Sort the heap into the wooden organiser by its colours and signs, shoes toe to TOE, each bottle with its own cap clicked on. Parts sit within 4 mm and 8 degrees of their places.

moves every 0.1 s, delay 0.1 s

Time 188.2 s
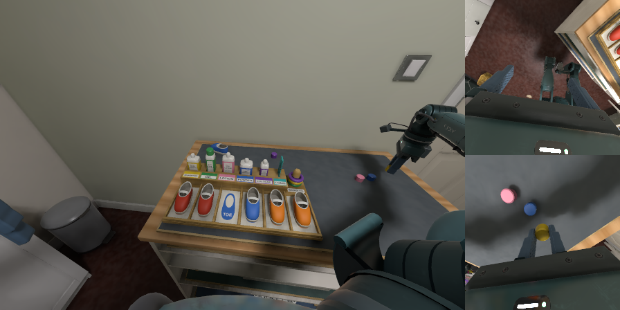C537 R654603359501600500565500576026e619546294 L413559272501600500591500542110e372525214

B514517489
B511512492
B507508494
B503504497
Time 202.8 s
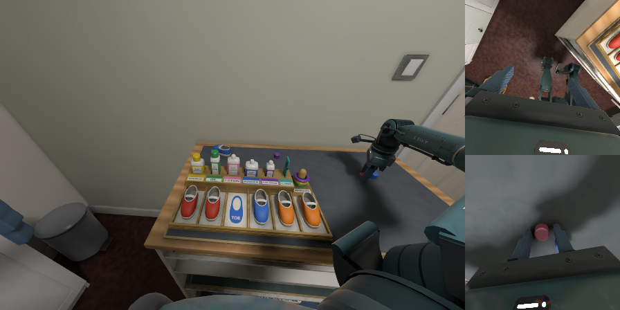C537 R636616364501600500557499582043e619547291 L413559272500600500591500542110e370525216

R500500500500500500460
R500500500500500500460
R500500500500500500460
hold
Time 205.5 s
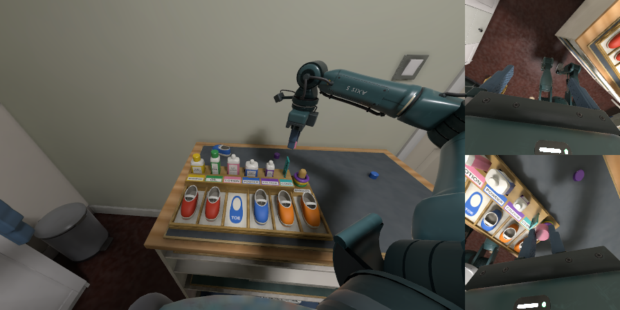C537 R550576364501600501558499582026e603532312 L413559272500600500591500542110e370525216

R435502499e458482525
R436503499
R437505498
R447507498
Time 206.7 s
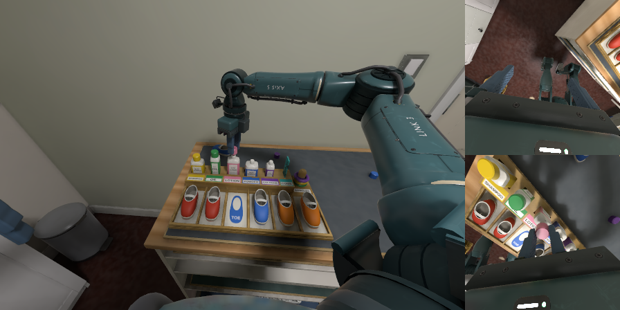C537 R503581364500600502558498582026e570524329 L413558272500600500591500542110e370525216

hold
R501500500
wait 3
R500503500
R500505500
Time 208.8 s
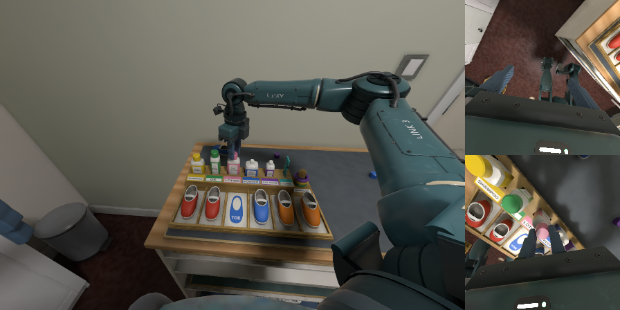C537 R503586364500600502558498582026e571527330 L413558272500600500591500542110e370525216

R501518499
R502521500
R502523499
R502522499
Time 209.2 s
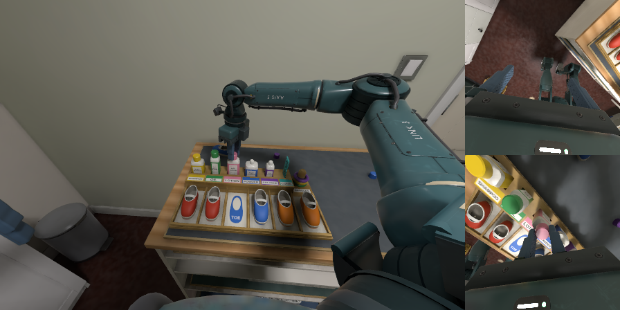C536 R503587365499600504558498582026e571528330 L413559273500600500591500542110e370525216

R502519499
R502511499e499499500
R502503499
R502496499
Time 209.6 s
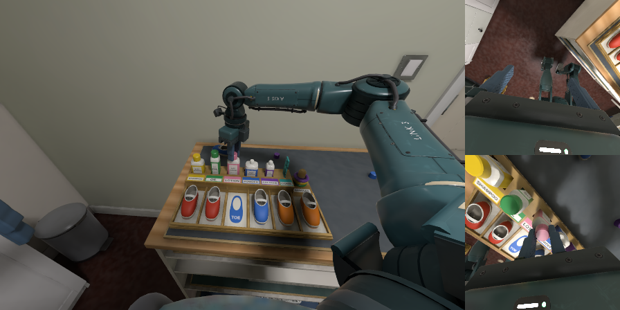C537 R503588364499600504558498582026e571527330 L413559273500600500591500542110e370525216

R502491499
R501489499
hold
R501498500
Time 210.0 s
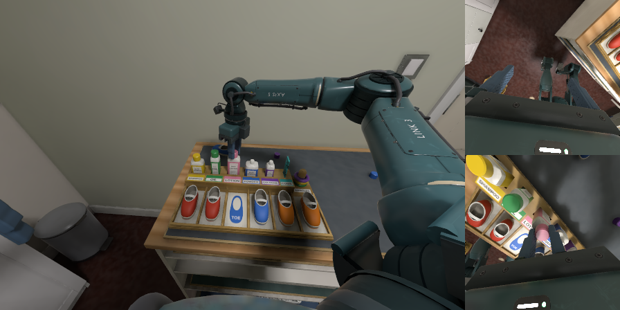C537 R503585364499600502558499582026e571526329 L413558272500600500591500542110e370525216

hold
hold
R500504501500501499500
R499508501500502499512
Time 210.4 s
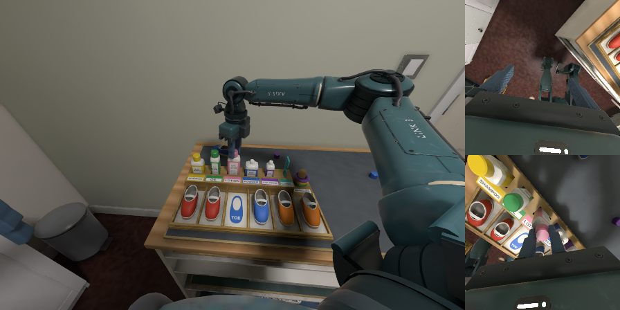C537 R504586364499600502558499581026e571526329 L413558272500600500591500542110e370525216

R500507500
R500503500500501500500
hold
hold
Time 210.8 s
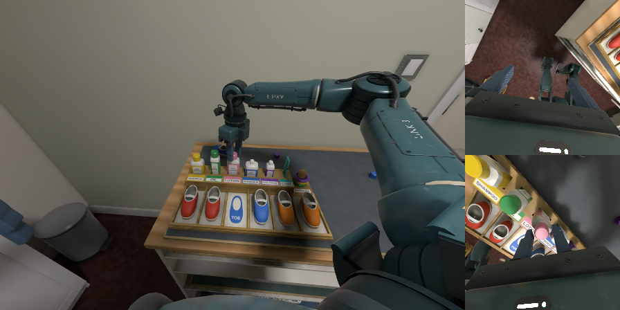C537 R503587364500600502559498581038e571527329 L413558272500600500591500542110e370525216

hold
hold
hold
R501486501
R504473503
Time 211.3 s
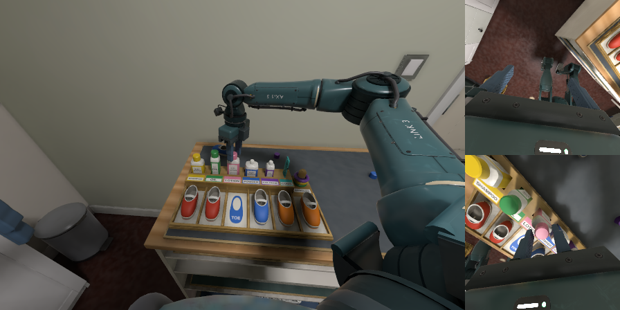C537 R503587364500600502559498580038e571527329 L413559272500600500591500542110e370525216

R515468511
R527473520500500500506
R537481528
R541489530500499500500
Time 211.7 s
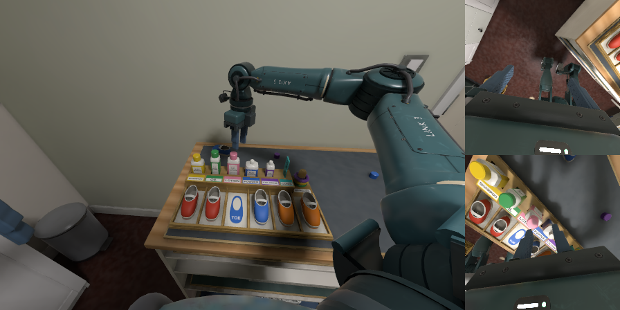C537 R510576368500600502559498580043e574524328 L413559272500600500591500542110e370525216

R542495531e514502495
R542499532e509501497
R542503532
R542507531
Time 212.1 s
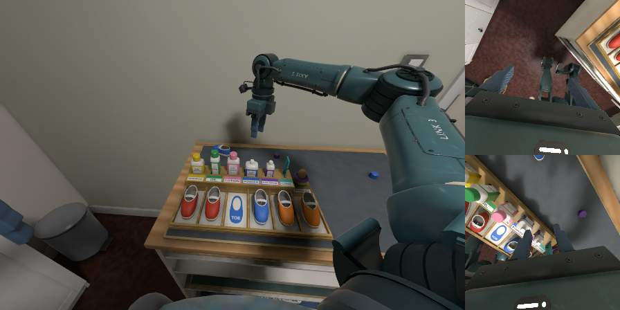C537 R527573381500600502559499581044e579524326 L413559272500600500591500542110e370525216

R541514530500499499500
R538520529
R533527526
R529535522
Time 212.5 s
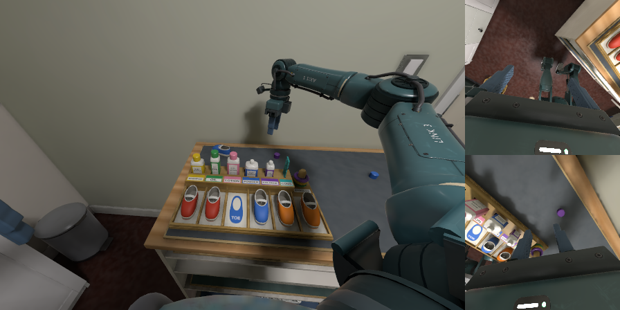C537 R545578393501600501558499581044e580528326 L413559272500600500591500542110e370525216

R522543517
R515546513
R509544508
R506538505
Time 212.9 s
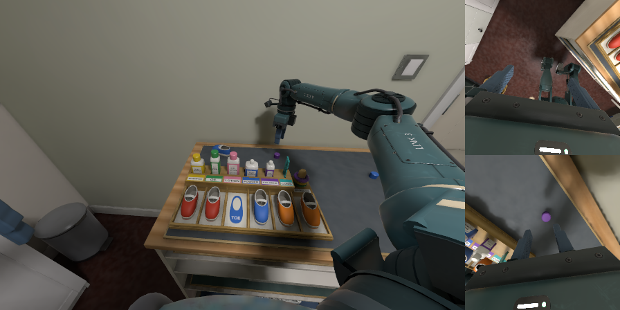C537 R556597401501600501558498582044e578538329 L413559272500600500591500542110e370525216

R503527502
R501516501
R500507500
hold
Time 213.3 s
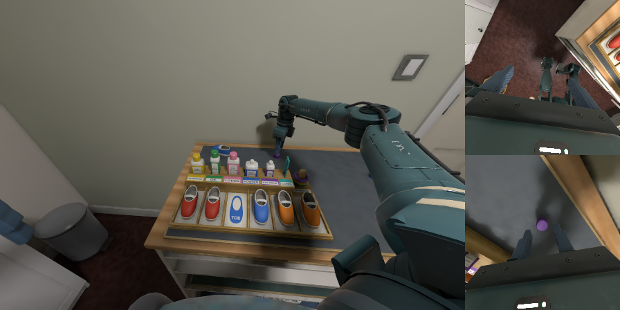C537 R558607402501600501558498582044e577542329 L413559272500600500591500542110e370525216

R500500500
hold
R500501500
R499505500
R499510500
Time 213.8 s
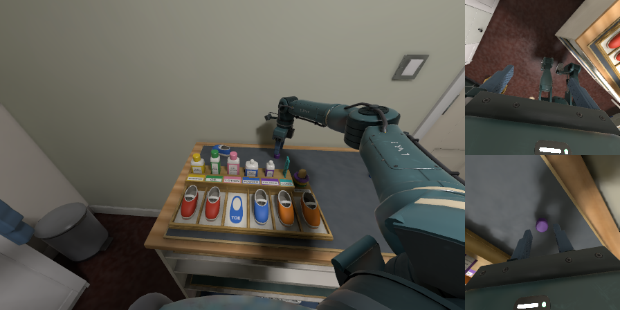C537 R558608402501600502558498582044e577542329 L413559272500600500591500542110e370525216

R499514500
R500515501
R500512501
R499509500
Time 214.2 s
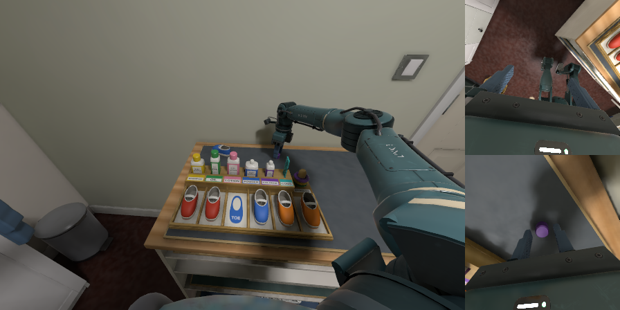C537 R557614402501600501558498582044e576545330 L413559272500600500591500542110e370525216

R499505499
R500502500
hold
R500500500500500500460
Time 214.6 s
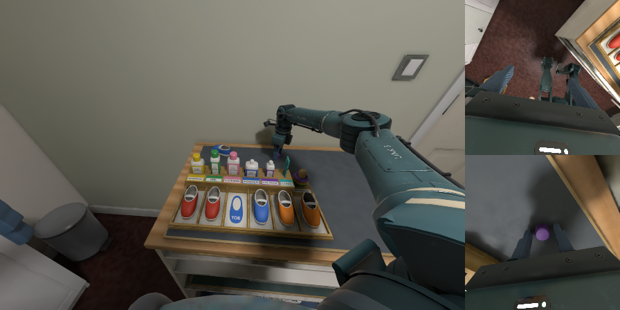C537 R557616402501600502558498582044e576546330 L413559272500600500591500542110e370525216

R500500500500500500460
R500500500500500500460
hold
hold
